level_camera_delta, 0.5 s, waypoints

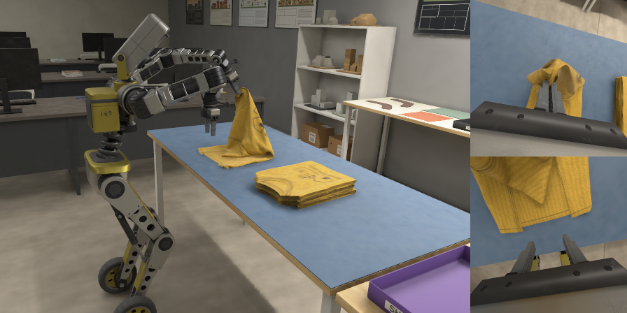R -107 500 1822, 0 100 0, 47 0 -88, 55. L 21 337 2014, 47 85 25, 47 0 -88, 4. Base. Camera 646, 1 32 95, 100 -3 0

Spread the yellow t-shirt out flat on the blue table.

R498506504 L500500500499500501498 B500500500
